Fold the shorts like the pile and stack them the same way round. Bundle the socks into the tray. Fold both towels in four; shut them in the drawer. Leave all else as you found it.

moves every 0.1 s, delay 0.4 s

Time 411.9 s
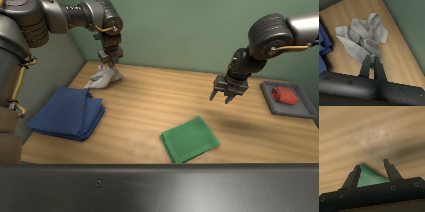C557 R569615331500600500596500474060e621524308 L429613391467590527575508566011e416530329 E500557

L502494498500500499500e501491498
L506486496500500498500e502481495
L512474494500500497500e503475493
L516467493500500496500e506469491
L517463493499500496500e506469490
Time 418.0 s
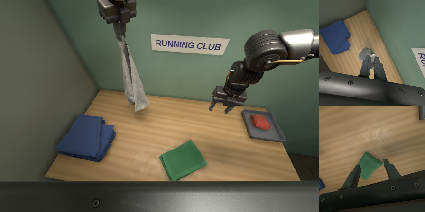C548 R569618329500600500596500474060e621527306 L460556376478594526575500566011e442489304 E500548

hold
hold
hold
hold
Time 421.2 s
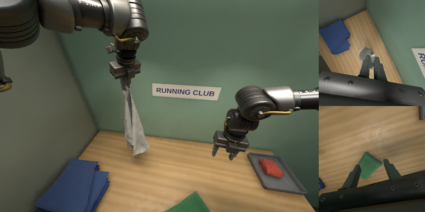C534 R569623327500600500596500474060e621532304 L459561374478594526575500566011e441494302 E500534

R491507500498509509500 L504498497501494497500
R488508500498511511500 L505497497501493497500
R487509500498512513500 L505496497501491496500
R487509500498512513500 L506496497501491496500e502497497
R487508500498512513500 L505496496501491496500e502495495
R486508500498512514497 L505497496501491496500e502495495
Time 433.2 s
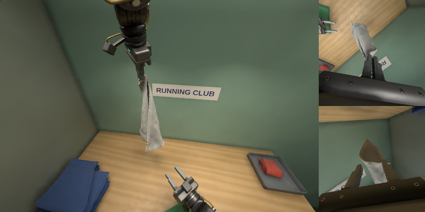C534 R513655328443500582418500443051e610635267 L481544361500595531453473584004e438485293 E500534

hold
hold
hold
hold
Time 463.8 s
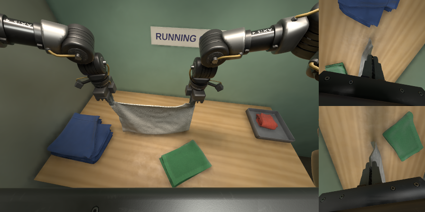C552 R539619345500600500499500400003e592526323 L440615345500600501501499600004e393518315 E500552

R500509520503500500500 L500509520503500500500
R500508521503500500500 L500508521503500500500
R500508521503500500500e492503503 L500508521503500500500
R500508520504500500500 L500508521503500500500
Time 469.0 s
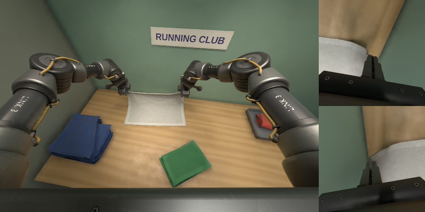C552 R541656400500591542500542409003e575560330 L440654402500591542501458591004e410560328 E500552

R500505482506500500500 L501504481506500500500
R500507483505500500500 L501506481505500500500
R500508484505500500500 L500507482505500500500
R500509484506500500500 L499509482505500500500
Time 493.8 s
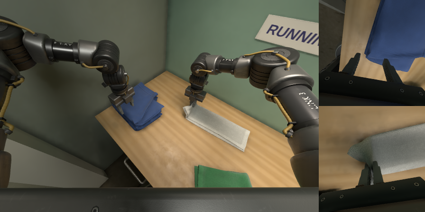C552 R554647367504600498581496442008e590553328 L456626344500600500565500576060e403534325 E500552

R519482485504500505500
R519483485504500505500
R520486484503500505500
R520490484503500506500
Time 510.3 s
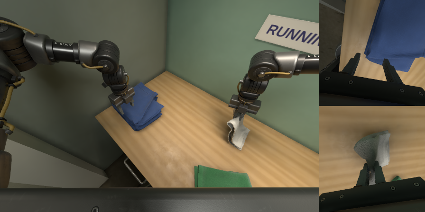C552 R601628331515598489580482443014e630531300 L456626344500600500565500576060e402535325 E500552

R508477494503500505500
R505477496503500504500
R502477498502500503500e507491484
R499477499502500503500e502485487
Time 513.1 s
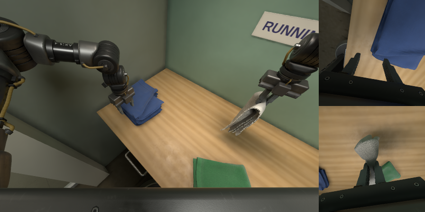C552 R602594326500600499582500442013e639514275 L456626344500600500565500576060e402535321 E500551

B431500500
B435500500
R500501502 B440500500
B448500500
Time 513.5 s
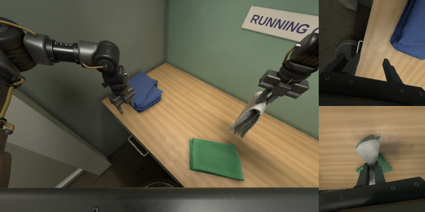C552 R602594326500600499582500442013e639514275 L456626344500600500565500576060e402535321 E500552

B459500499
B470500499
B482500500
B492500502
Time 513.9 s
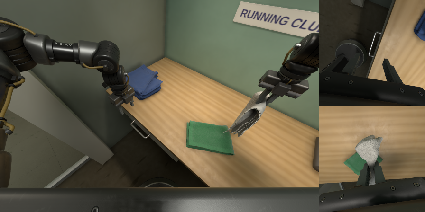C551 R602594327500600500582500442013e639514277 L456626344500600500565500576060e402535323 E500552

B499500509
B501500521
R498501501 B500500536
L497501499 B500500550
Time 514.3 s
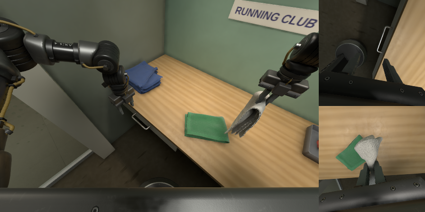C551 R602594327500600500582500442013e639514280 L456626344500600501565499576060e402535326 E500552

R497499499 B500500560
B500500568
R499501502 L499501500 B500500575
R499501501 B500500578
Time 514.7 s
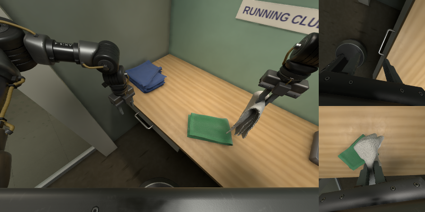C552 R602594326499600499581500442013e637514282 L455626344500600500565500576060e399535322 E500552

B500500579
B500500579
B500500574
B500500568
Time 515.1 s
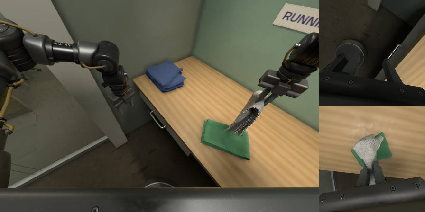C552 R602594327499600499581500442013e637514283 L455626344500600500565500576060e399535322 E500552

B500500559
B500500546
R502501499 L502501500 B500500533
R502501498 B500500520
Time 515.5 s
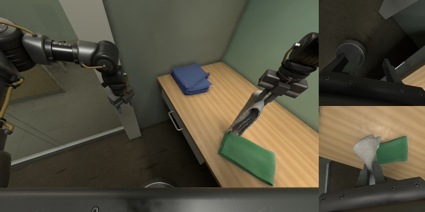C552 R602594327500600499581500442013e637514283 L455626344500600500565500576060e400535322 E500552

hold
R502501499 L502500500
hold
hold
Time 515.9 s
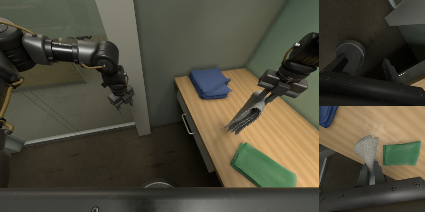C552 R602594327500600499581500442013e639514280 L456626344500600500565500576060e402535324 E500552

hold
hold
hold
hold
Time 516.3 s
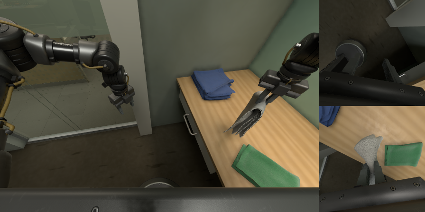C552 R602594326499600499581500442013e638514279 L456626344500600500565500576060e402535325 E500552

hold
hold
hold
hold
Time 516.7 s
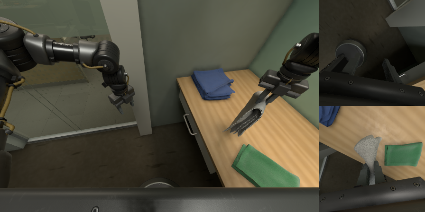C552 R602594326499600499581500442013e639514279 L456626344500600500565500576060e403535325 E500552

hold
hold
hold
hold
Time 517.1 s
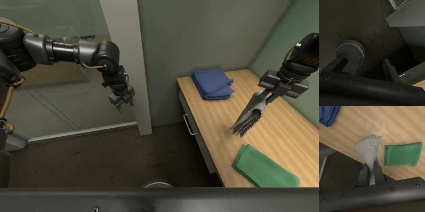C552 R602594326499600499581500442013e639514279 L456626344500600500565500576060e402535325 E500552

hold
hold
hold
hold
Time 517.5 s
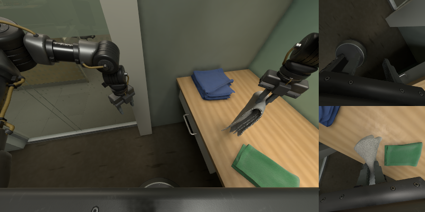C552 R602594326499600499581500442013e639514279 L456626344500600500565500576060e402535325 E500552

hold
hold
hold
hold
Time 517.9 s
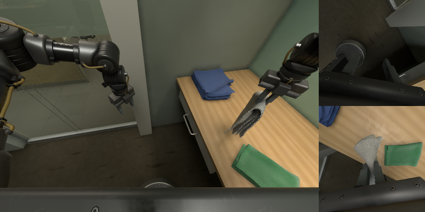C552 R602594326499600499581500442013e639514279 L456626344500600500565500576060e402535325 E500552

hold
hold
L505506500501503498500
L511512499503506495500
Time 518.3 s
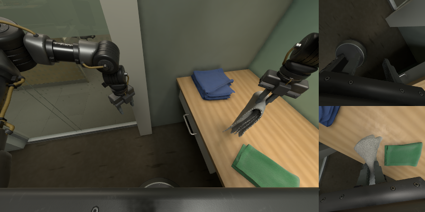C552 R602594326499600499581500442013e639514279 L456626344500600500565500576060e402535325 E500552

L518519499505509491500
L523522500507511488497
L527525500508513487500
L529526500508513487500
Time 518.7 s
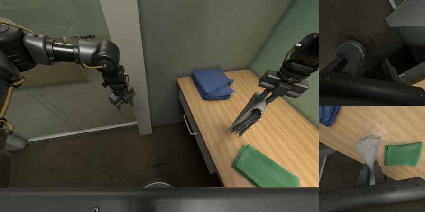C552 R602594326499600499581500442013e639514279 L457627344502600501567498574060e402537325 E500552

L530526500507513487500
L532526501508514487497
L533526502508514487500
L533525502508513487500e499532498
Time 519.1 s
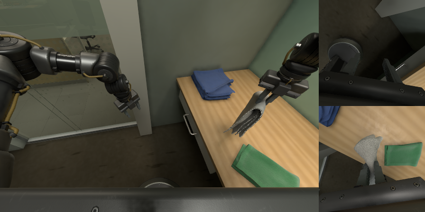C552 R602594326499600499581500442013e639514279 L467636344518598509576481562057e399547325 E500552

L534525503508513487500e500534497
L535525503508513487497e503534497
L536526503508513486500e506536496
L536526504508513486500
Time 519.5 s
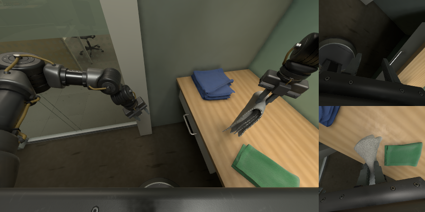C552 R602594326499600499581500442013e639514279 L480646344537592513581461544054e398561325 E500552

L537526504507511486500
L538525504506507485500
L541525504505503484500
L542526505504501483496
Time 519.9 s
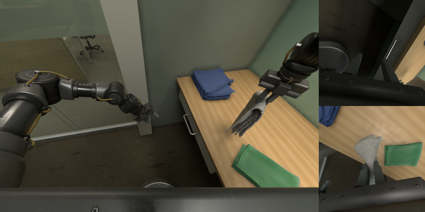C552 R602594326499600499581500442013e639514279 L494656346555582513579443524051e401574323 E500552

L544525506504500483500
L544525507504500483495
L547525507504500483500
L546524507504499483500
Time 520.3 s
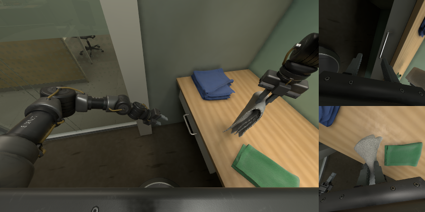C552 R602594326499600499581500442013e639514279 L510666347572568513567427513051e409592320 E500552

L540521505503499486500
L528515504502499490500
L516508503501500494500
hold
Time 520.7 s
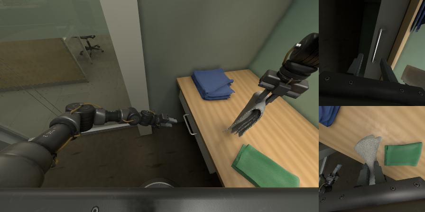C552 R602594326499600499581500442013e639514279 L528676350586549515548413509046e425609313 E500552

hold
hold
hold
hold
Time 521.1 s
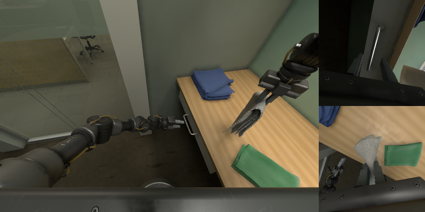C552 R602594326499600499581500442013e638514279 L538681352591538517537407507046e435616308 E500552

hold
hold
hold
hold
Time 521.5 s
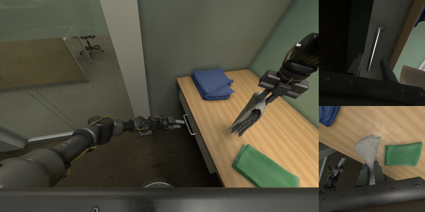C552 R602594326499600499581500442013e639514279 L538681352591537517537407507046e435616308 E500552

hold
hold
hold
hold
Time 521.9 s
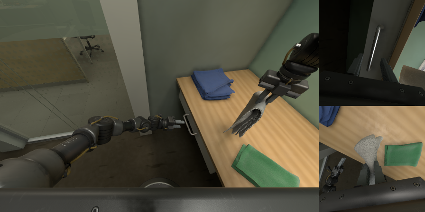C552 R602594326499600499581500442013e639514279 L538681352591538517537407507046e435616308 E500552

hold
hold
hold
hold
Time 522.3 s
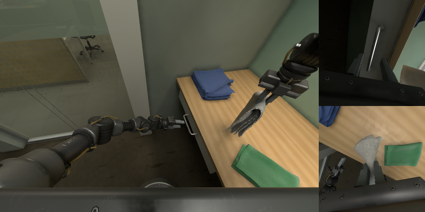C552 R602594326499600499581500442013e639514279 L538681352591538517537407507046e435616308 E500552

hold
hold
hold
L505502500500500500497
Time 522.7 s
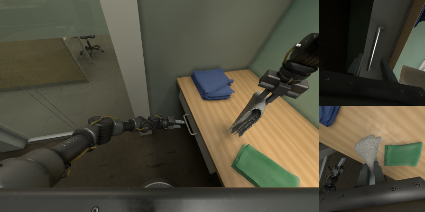C552 R602594326499600499581500442013e639514279 L538681352591538517537407507046e435616308 E500552

L511505502500500500494
L519508503
L523511505500500500496
L526511505
L525511505
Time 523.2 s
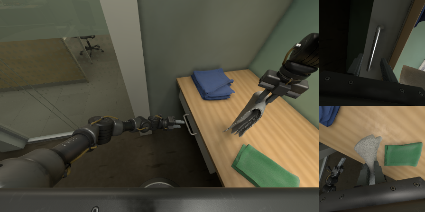C552 R602594326499600499581500442013e639514279 L540681352591537517537407507041e438616308 E500552

L522509504501499500500
L515507502
L507504501
hold
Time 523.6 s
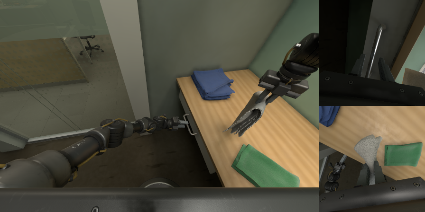C552 R602594326499600499581500442013e639514279 L549685354591537516537407507036e455617303 E500552

hold
L500501500500500500484
L500501500
hold
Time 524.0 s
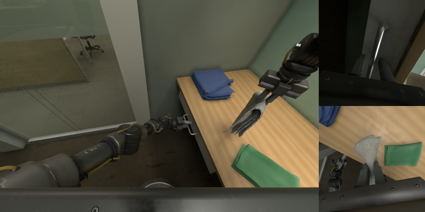C552 R602594327499600499581500442013e638514279 L554687355591537517536407507036e467617299 E500552

hold
hold
hold
L499501500500500500480
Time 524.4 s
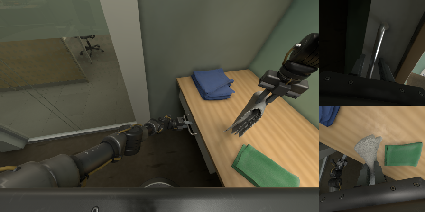C552 R602594326499600499581500442013e639514279 L554687355591537517536407507026e468617298 E500552

hold
hold
hold
hold
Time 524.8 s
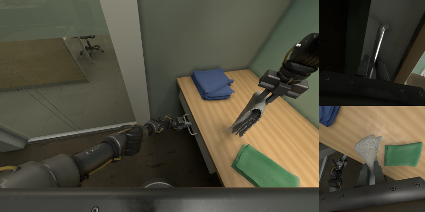C552 R602594326499600499581500442013e639514279 L554687354591537517536407507013e468617298 E500552

hold
hold
hold
hold
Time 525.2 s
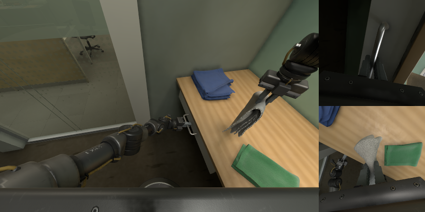C552 R602594326499600499581500442013e639514279 L554687355591537517536407507012e468617298 E500552

L499501500
L497501499
L495501499
L493501498
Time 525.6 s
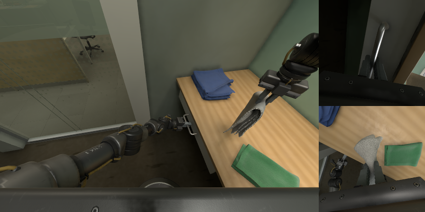C552 R602594326499600499581500442013e639514279 L554687355591537517536407507012e468617298 E500552

L492501498
L492501498
L493501499
L493501499
